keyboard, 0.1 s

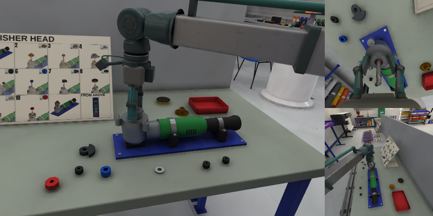R -57 284 561, 0 100 0, 13 0 99, 53. Base. Camera 403, 3 44 90, 100 -7 0

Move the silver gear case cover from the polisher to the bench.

> x14
